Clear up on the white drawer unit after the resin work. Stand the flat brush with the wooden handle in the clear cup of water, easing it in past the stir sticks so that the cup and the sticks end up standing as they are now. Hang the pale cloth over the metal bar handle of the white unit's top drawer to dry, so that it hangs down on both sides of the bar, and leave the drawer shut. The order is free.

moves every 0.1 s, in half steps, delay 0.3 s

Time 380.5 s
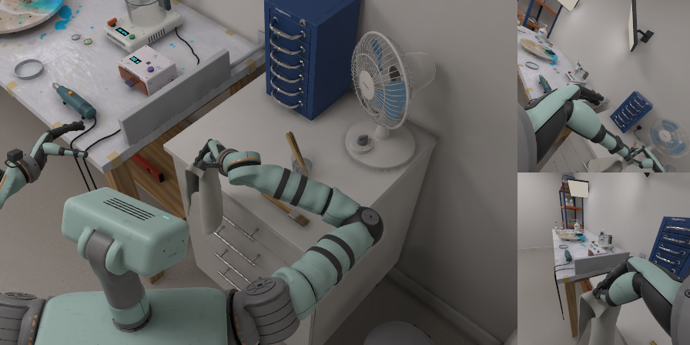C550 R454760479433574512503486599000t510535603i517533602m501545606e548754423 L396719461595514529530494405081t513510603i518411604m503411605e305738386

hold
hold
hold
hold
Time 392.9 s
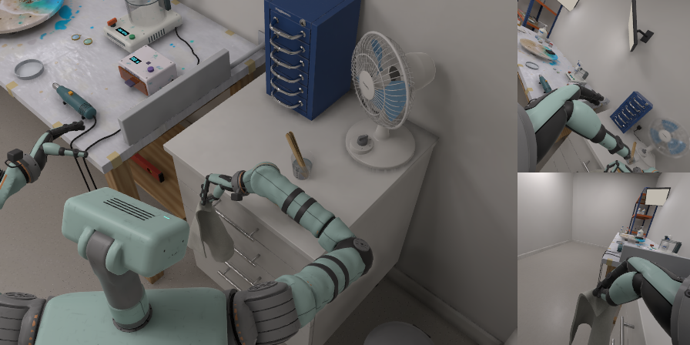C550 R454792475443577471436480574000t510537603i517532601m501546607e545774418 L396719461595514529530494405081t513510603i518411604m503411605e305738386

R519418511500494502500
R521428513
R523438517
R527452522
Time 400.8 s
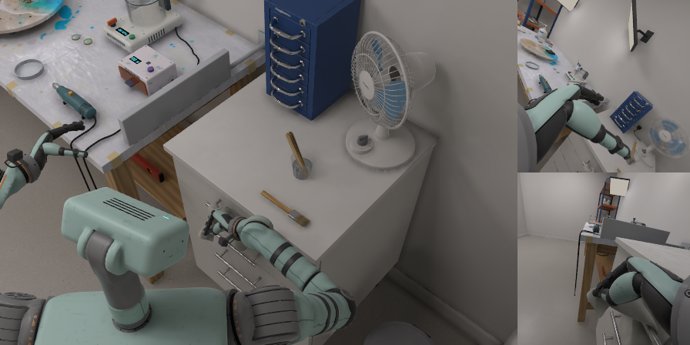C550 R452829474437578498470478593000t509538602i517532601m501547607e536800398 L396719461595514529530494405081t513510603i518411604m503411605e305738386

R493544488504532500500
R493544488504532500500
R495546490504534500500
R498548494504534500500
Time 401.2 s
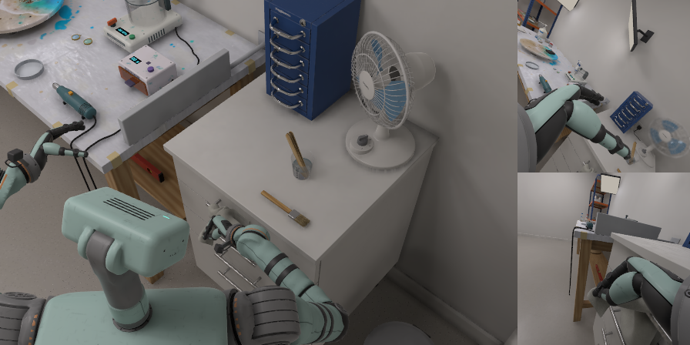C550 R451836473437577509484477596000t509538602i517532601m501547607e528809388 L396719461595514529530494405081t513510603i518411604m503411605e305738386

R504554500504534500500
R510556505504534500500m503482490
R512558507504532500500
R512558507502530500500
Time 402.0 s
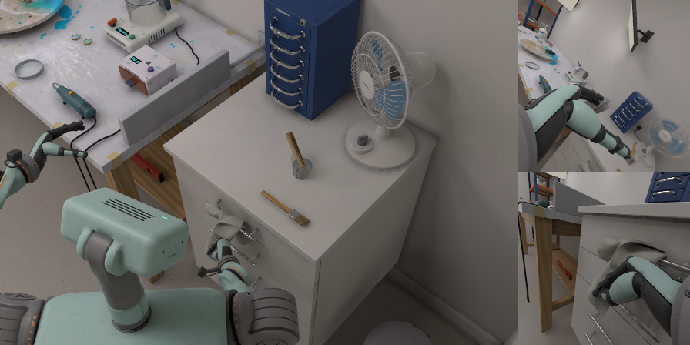C550 R453858475447576538527473592000t509539602i517531601m502548608e494819368 L395720461595514529530494405081t513510603i518411604m503411605e305738386

hold
R498496496t507522488i499492495m502486492e504500500
R494496492t504501498i501510503m501501497e504502496
R493498490t503479503i502528505m500513499e500502494
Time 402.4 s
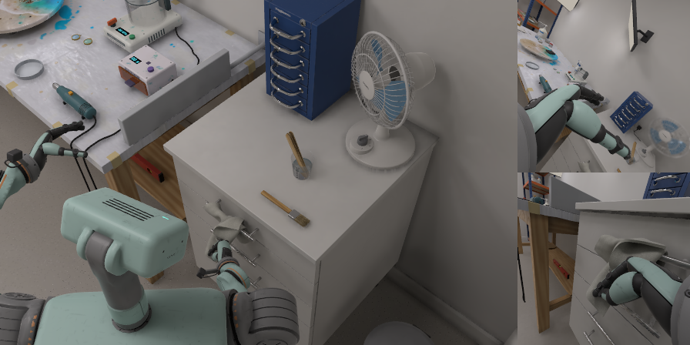C550 R453858475447576538528473592000t509539602i517531601m502548608e494819368 L396719461595514529530494405081t513510603i518411604m503411605e305738386

R491498487t503472503i501528504m499515498e498500494
R489490483t504469503i502526503m499516498e499498490
R485480481t501486500i500514500m500508498e501500486
R481468477t500496500e501500482
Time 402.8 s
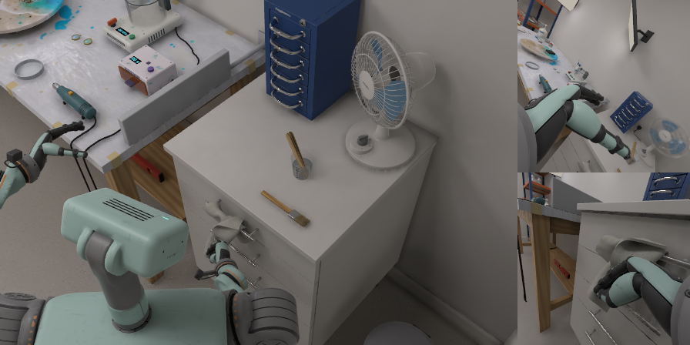C550 R452858473448576538528473592006t510532603i518545604m504556607e494819367 L396720461595514529530494405081t513510603i518411604m503411605e305738386

R477460475t500501500i499503500m500499500e501500480
R485470481e501500486
R494486492t500501500e502500496
Re502500500
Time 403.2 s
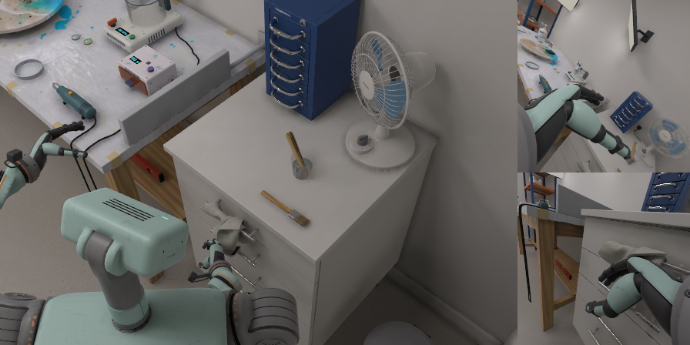C550 R448853469448576538528473592042t513512604i518565605m504567605e494819364 L396719461595514529530494405081t513510603i518411604m503411605e305738386

hold
hold
R502498498
hold
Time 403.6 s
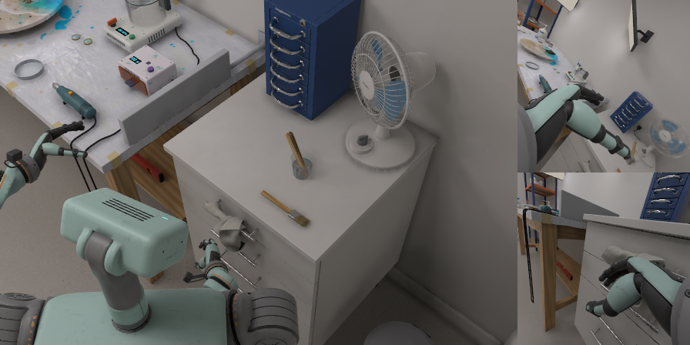C550 R446850467447576538528473592041t513513604i518566606m503566605e494819362 L396720461595514529530494405081t513510603i518411604m503411605e305738386

hold
hold
R504478500498486500500
R508460502496472500500
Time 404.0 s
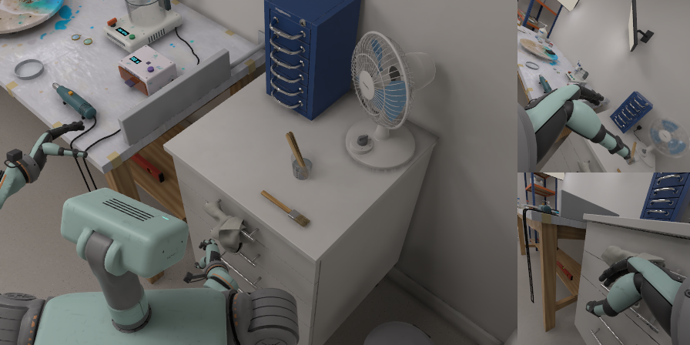C550 R446851467447576538528473592041t513513604i518566606m503566605e494819362 L396719461595514529530494405081t513510603i518411604m503411605e305738386

R508454502494468500500
R508454502494466502500
R508452502494466502500
R506452502494466500500
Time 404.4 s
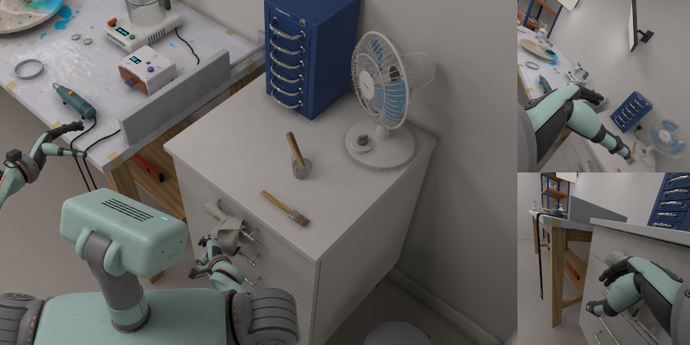C550 R447844467443577527513475596040t513513604i518566606m503565605e508818370 L396720461595514529530494405081t513510603i518411604m503411605e305738386

R506452500494466500500
R508452500492466500500
R508452502492466502500
R506452502494466502500e563420584
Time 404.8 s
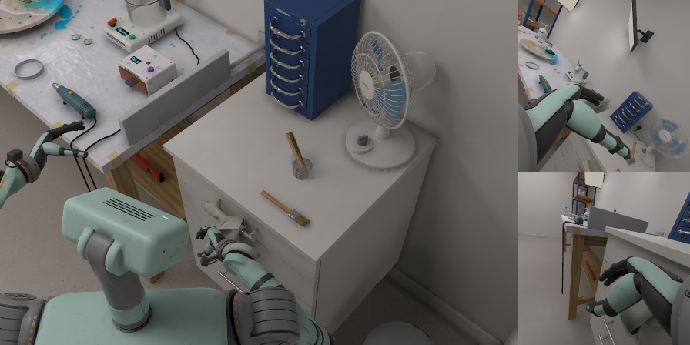C550 R448836467439578511491479597040t513513604i518566606m503565605e523813382 L396719461595514529530494405081t513510603i518411604m503411605e305738386

R506452502494466500500e551414579
R508454502492468500500e536422566
R504468500494480502500e520452539
hold
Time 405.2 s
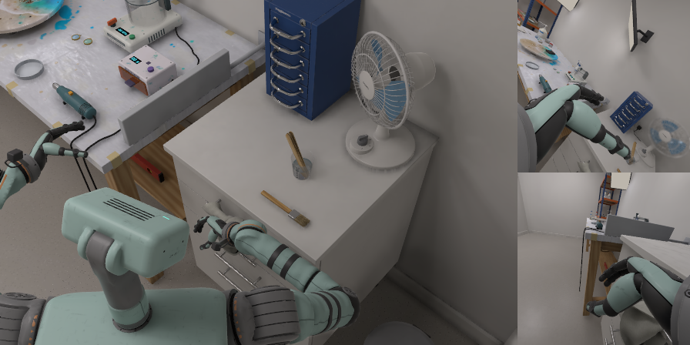C550 R449827467439579492467484593040t513513604i518566606m503565605e538799398 L396720461595514529530494405081t513510603i518411604m503411605e305738386

R502494498500498500500
hold
hold
Rt500498501i500504501m500496499
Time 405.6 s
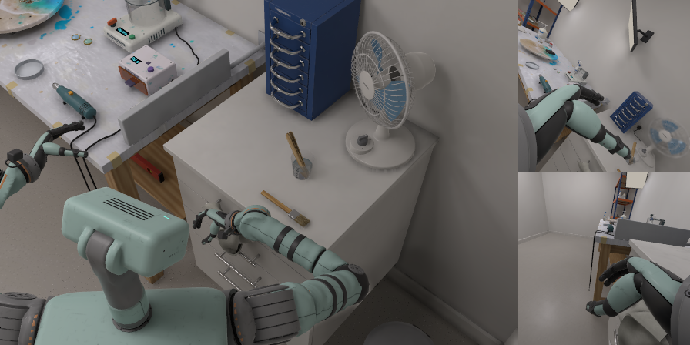C550 R450822468440578483456486589040t513513604i518566606m503565605e543788407 L396719461595514529530494405081t513510603i518411604m503411605e305738386

Rt500491501i498511501m500483490
Rt500483500i496518499m501473473
Rt500480498i496519497m502477465
Rt500485498m501488472
Rm501499485
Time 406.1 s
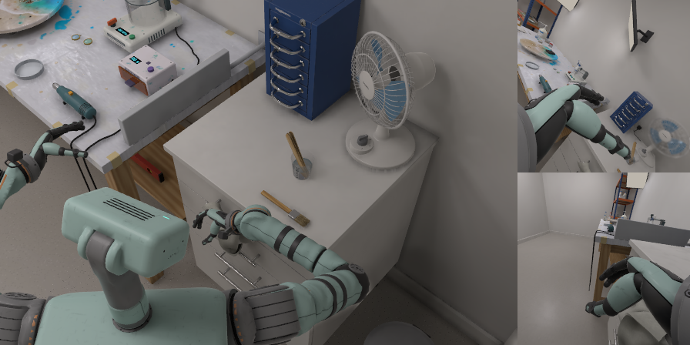C550 R450822468440578482456486589044t513508605i517573607m503554599e543788407 L396719461595514529530494405081t513510603i518411604m503411605e305738386

Ri499502500m500499493
Rm500500495
Rm500499497
R504494500502494498500t500504501i500491500
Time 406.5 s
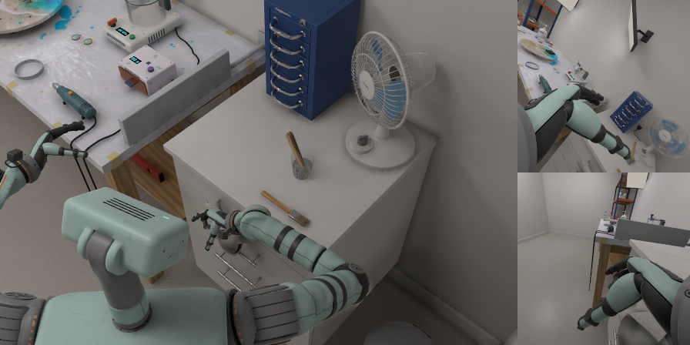C550 R450822467440578482456486589060t513491604i514589604m505537567e543788407 L396719461595514529530494405081t513510603i518411604m503411605e305738386

R514484505504480496500t500508500i500484492
R521474511506470492500t500511496i500484489
R525472514507466490500t500512490i500489488
R525470512506464492500t500512487i501490493
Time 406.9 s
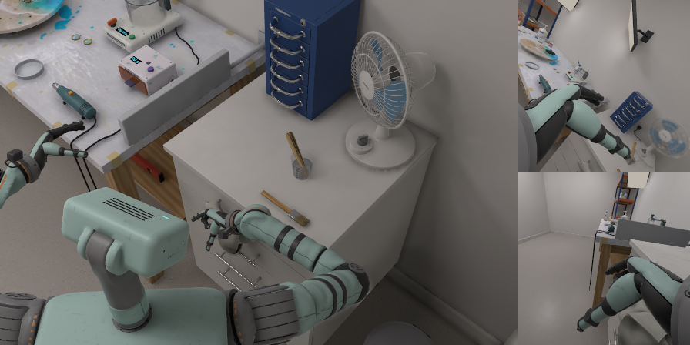C550 R451821468442579481452486587056t513492604i513583604m505537562e544785409 L396719461595514529530494405081t513510603i518411604m503411605e305738386

R523468511506464492500t500511490i501490497
R523470511506464492500t500511494i500495499
R523472511506464492500t501511498i500495500
R523470511507466490500t500503499i501495499
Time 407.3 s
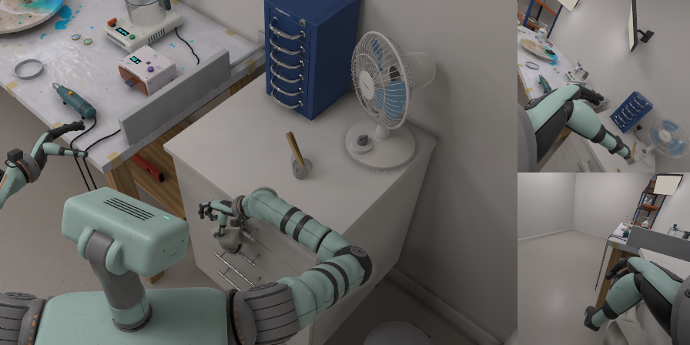C550 R456817470452583472433486573034t513506596i513568592m505537562e544779414 L396720462595514529530494405081t513510603i518411604m503411605e305738386

R523470509507466490500t500496500i500499500
R525472510507464490500t501500500i500499501
R525474512507464490500t501502500i500500501
R525476512506466492500t500503500
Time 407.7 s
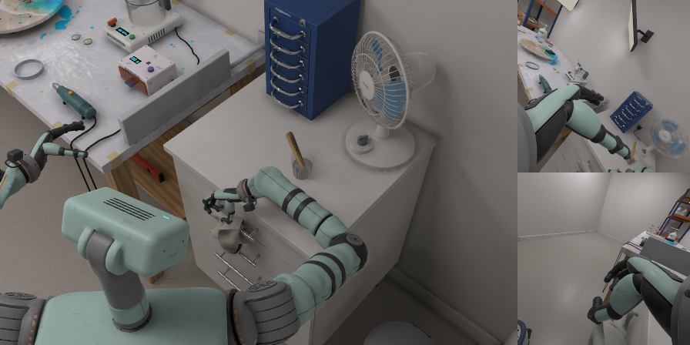C550 R461811473466587465415487551018t514517591i514560591m505537562e542774420 L396719461595514529530494405081t513510603i518411604m503411605e305738386

R525478510508466494500t500503499i500498499
R527480510510466495500t500508498i501492497m500500498
R531484512510466495500t500502500i500499500m501500500
R531490512512466497500i500502501m500500501
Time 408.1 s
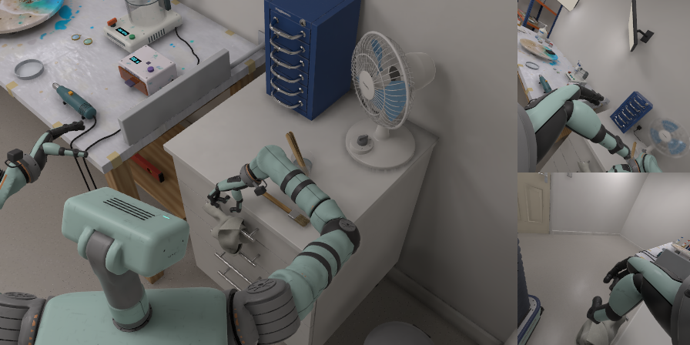C550 R468805476483591463403491523018t514517591i514559592m505537562e536767428 L396719461595514529530494405081t513510603i518411604m503411605e305737386

R533494512514468499500t500498501m500500501
R535494514514468501500
R537498514514466503500
R537500514516466503500
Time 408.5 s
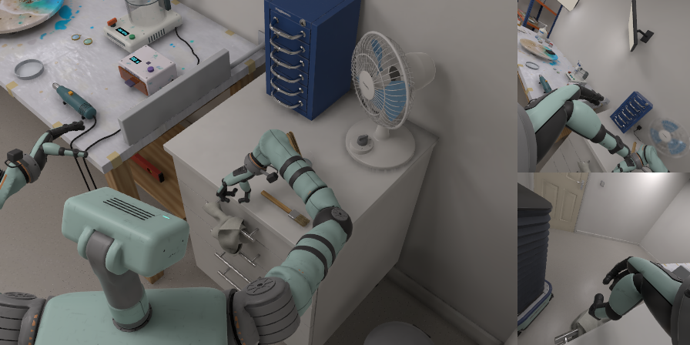C550 R474803479493594467400492499013t514521590i514556591m506536562e533764431 L396719461595514529530494405081t513510603i518411604m503411605e305737386

R537500514516468503500
R537498514516468503500
R539498514516466503500
R539500512516466503500
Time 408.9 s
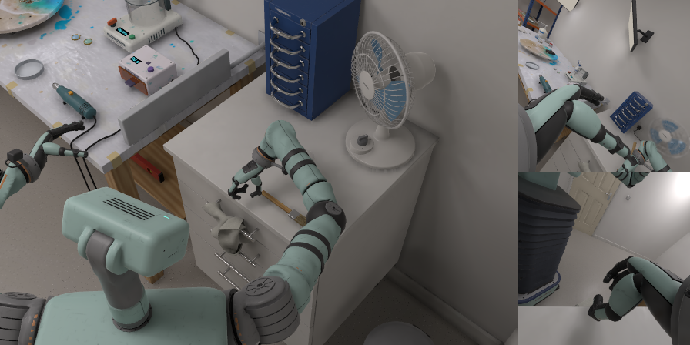C550 R484803483498598479405491470015t514520591i514558592m505537562e529762434 L396719461595514529530494405081t513510603i518411604m503411605e305737386

R539500512516468503500
R537500514514468503500
R537500514516468503500
R533500510514472501500
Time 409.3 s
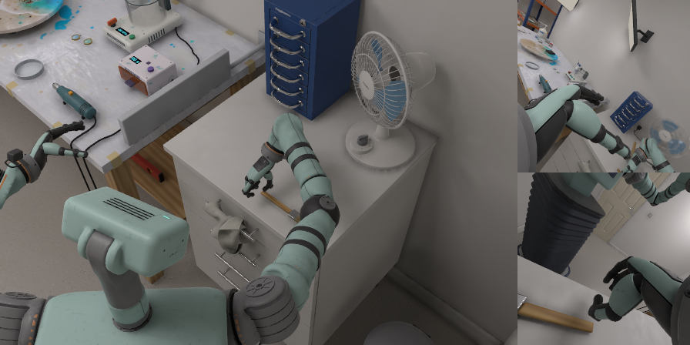C550 R491803487499599489415493448015t514520591i514558592m505537562e526760436 L396719461595514529530494405081t513510603i518411604m503411605e305737386

R518498503
R504496498502496498500
hold
hold
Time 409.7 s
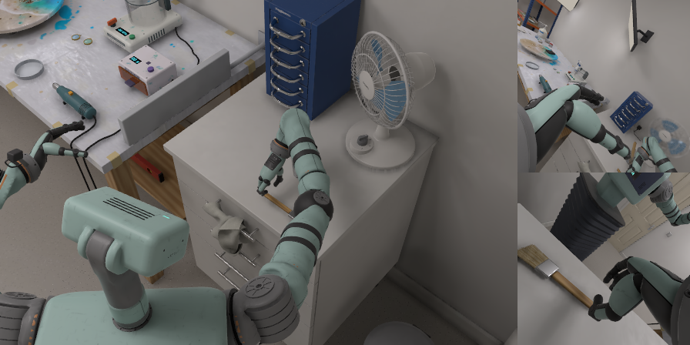C550 R500804491497600499430498428015t514520591i514558592m505537562e522757438 L396719461595514529530494405081t513510603i518411604m503411605e305737386

R500522498504506502500
R500548498508510504500
R500550496508510504500
R502540496506506504500
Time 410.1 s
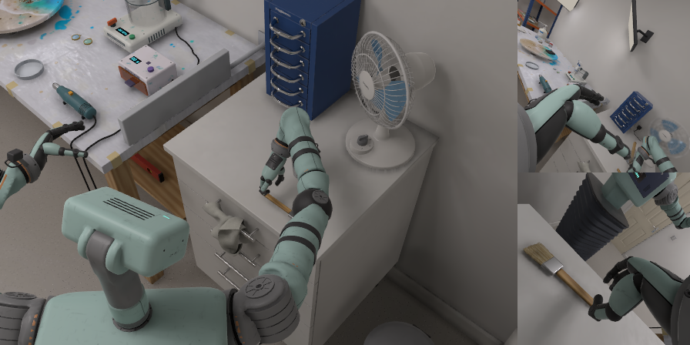C550 R500804491498600500431498428015t514520591i514558592m505537562e522757438 L396719461595514529530494405081t513510603i518411604m503411605e305737386

R502530496504504502500
R500520498
hold
R500502496
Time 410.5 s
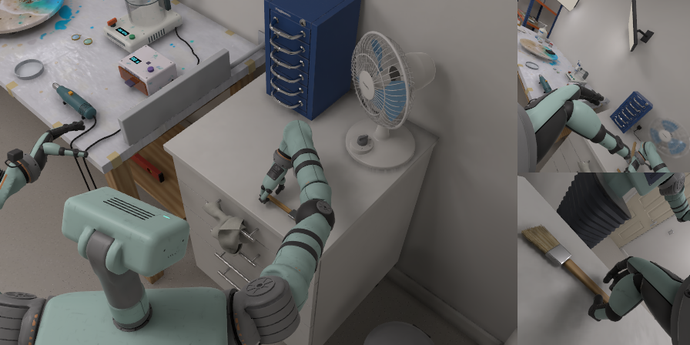C550 R500815491495600505426499432015t514520591i514558592m505537562e524764436 L396719461595514529530494405081t513510603i518411604m503411605e305737386

Ri499501501
Ri499502501
Rt500503500i500498501
Rt500505500i500496501
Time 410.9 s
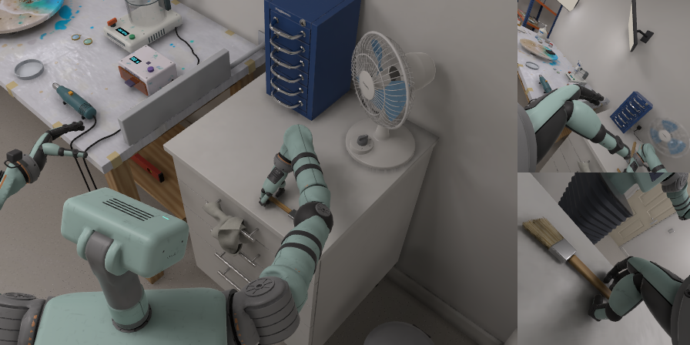C550 R500817491495600506426500433015t514520590i515557591m505537562e523765435 L396719461595514529530494405081t513510603i518411604m503411605e305738386

Rt501505500
Ri500496501
Ri500496501
Rt500502500i500496501
Rt500502500i500496501
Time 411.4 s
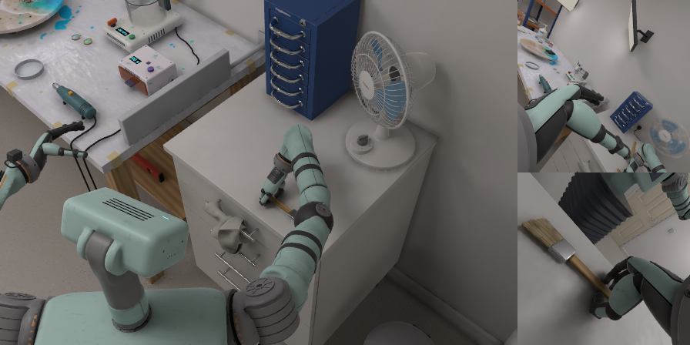C550 R500817491495600506426500433009t514524590i515555591m505536562e523765435 L396719461595514529530494405081t513510603i518411604m503411605e305738386

Rt500503500i500496501
Rt500500499i500499500
Rt501504498i501496498m500500498
Rt501508496i502492496m500500497
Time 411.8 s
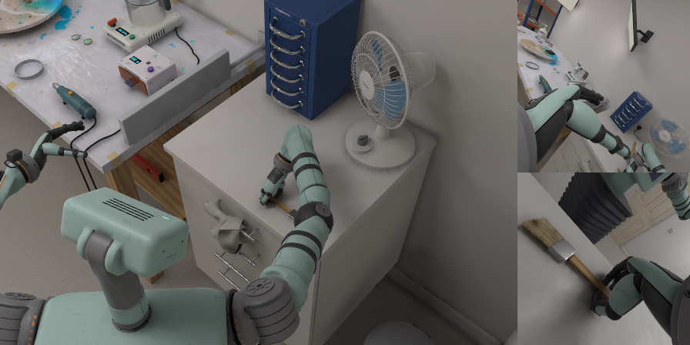C550 R499817491495600506426500433005t515526590i515550591m505536562e523765435 L396719461595514529530494405081t513510603i518411604m503411605e305738386

Rt501509496
Rt501510496i502491496m500500497
R502492496i501491496m500500497
R504480496502502500500
R506462500510510507500i500490495m500500497
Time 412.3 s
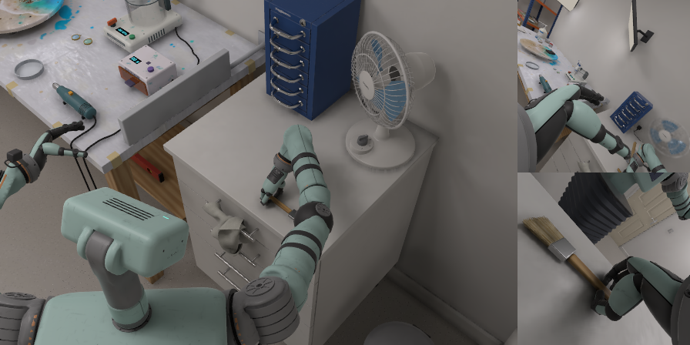C550 R499817491495600505426500433003t515527589i516549590m505537560e523765435 L396719461595514529530494405081t513510603i518411604m503411605e305738386

R510448503517520513500
R512442503521524515500
R514442505521526515500m500500498
R512446505521526515500
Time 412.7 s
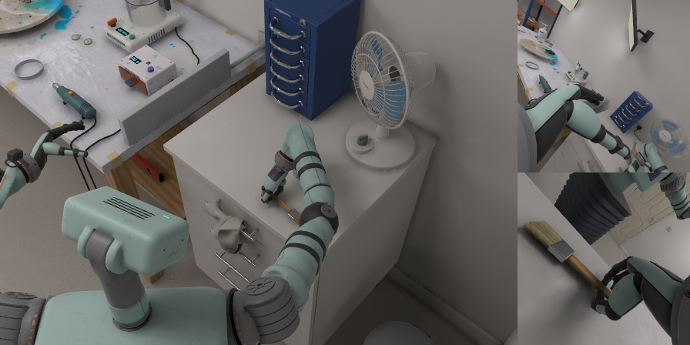C550 R500813492493599509423501436003t515528589i516549591m505537557e528765434 L396720462595514529530494405081t513510603i518411604m503411605e305737386

R510450505523526513500
R508452504523526513500i502490494m500501499
R508452502523524511500
R508454502523524509500
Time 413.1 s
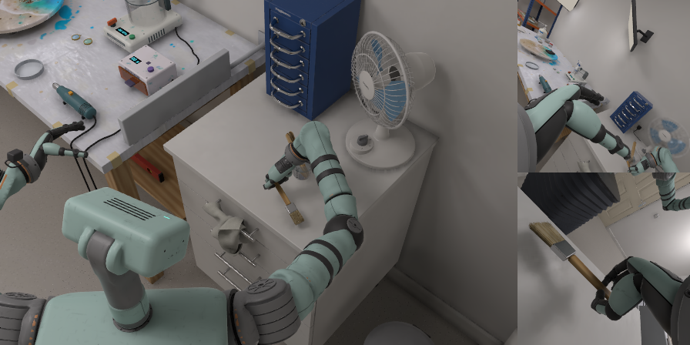C550 R503800494486594530411501454003t515528589i515549591m505537554e543767423 L396719461595514529530494405081t513510603i518411604m503411605e305737386

R508456502525524510500
R508458502526526508500
R506460502526526506500
R506462504526524504500
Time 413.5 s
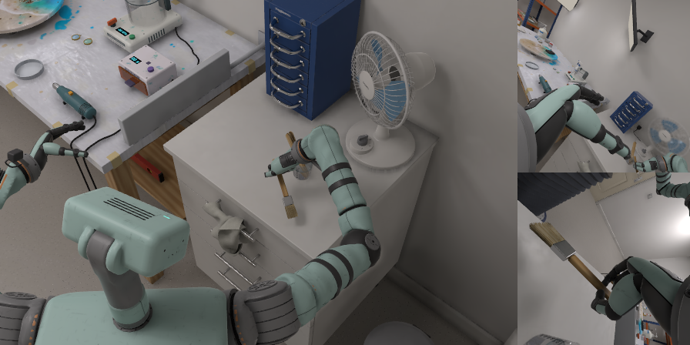C550 R504791496486587547405501470003t515528589i515549591m505538553e549768417 L396719461595514529530494405081t513510603i518411604m503411605e305738386

R506462504526524504500
R506464504526526502500
R506468504526526500500
R506470504526524500500
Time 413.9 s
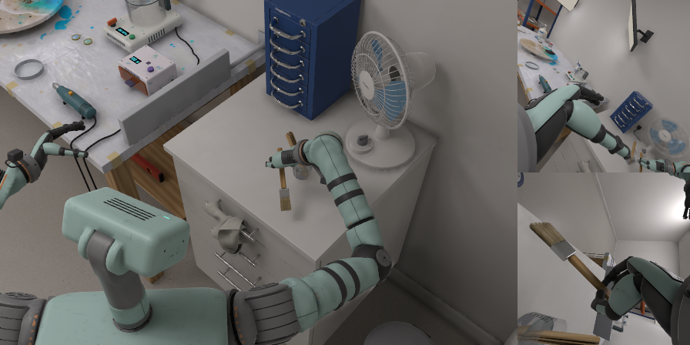C550 R506782497494576565401501490003t515528589i515549591m505538553e553771409 L396719461595514529530494405081t513510603i518411604m503411605e305738386

R506470506526524498500
R508472508526526496500
R508474508526526496500
R508476508526526494500
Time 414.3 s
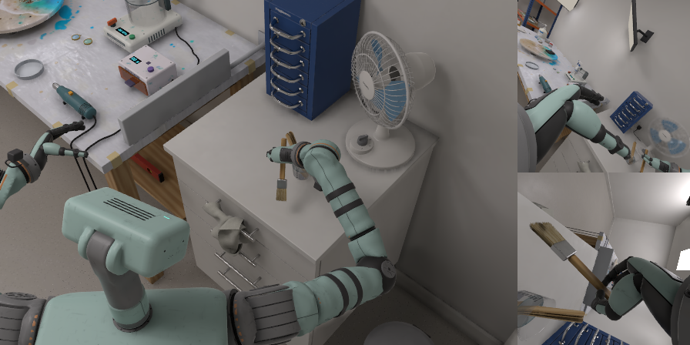C550 R508774499508562578400500510003t515528589i515549591m505538553e555774404 L396719461595514529530494405081t513510603i518411604m503411605e305738386

R507478510527526492500
R509480513525526491500
R511484513525526489500
R511486513525526487500
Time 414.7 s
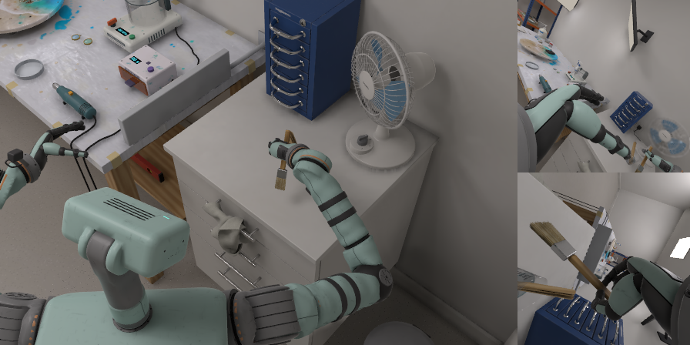C550 R510769502526545586404500529003t515528589i515549591m505538553e553779403 L396719461595514529530494405081t513510603i518411604m503411605e305738386

R511486515523526487500t500508497i502489493
R513490517523528485500
R515494519521528483500
R515494519521526483500
